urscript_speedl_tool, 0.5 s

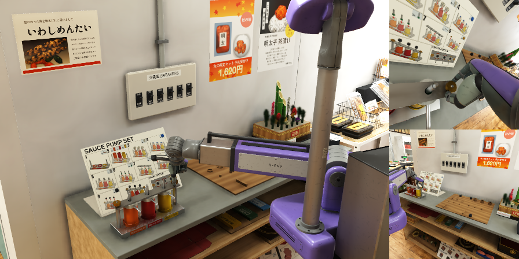R -88 784 1441, 0 100 -1, 1 1 100, 9, tips 16 26 122, 15 68 123, 7 33 70, -7 29 65, -17 31 57. Base. Camera 925, 0 36 93, 100 0 0

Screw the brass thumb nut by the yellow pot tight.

speedl(in_tool([0.002, 0.000, -0.002, 0.00, 0.00, -1.72]), a=5)
rq_move(210)
set_thumb([0.000, -0.009, 0.000])
set_index([0.000, 0.010, 0.000])
set_middle([-0.001, 0.003, 0.024])
set_ring([-0.002, 0.002, 0.014])
set_little([-0.003, 0.001, 0.019])
set_base([0.000, 0.000, 0.000])
